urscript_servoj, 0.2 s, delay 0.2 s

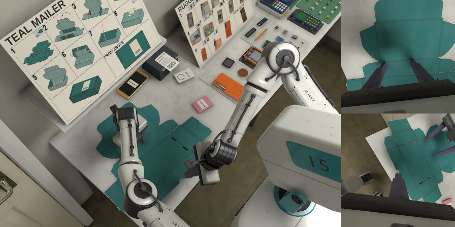R joints 124 6 -118 123 86 -50 64, 354 40 928, 28 19 -94, 79 -61 12, 0. L joints 89 4 -110 45 105 -75 40, 599 76 835, 0 0 -100, 3 -100 0, 80. Torso joints 350. Base. Camera 134 371 2100, 32 -35 -88, -73 -68 0
servoj([2.1591, 0.1024, -2.0509, 2.1406, 1.5009, -0.8690, 1.1096]) # right
rq_move(255) # right
servoj([1.5614, 0.0715, -1.9283, 0.7826, 1.8251, -1.3156, 0.7049]) # left
rq_move(96) # left
set_torso([0.350])
set_base([0.000, 0.000, 0.0000])

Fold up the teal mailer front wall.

servoj([1.8756, 0.0151, -2.0210, 2.1950, 1.0420, -1.1403, 1.7628]) # right
servoj([1.5676, 0.0891, -1.9336, 0.8071, 1.8258, -1.3097, 0.7724]) # left
set_torso([0.349])
set_base([0.000, 0.000, -0.0001])
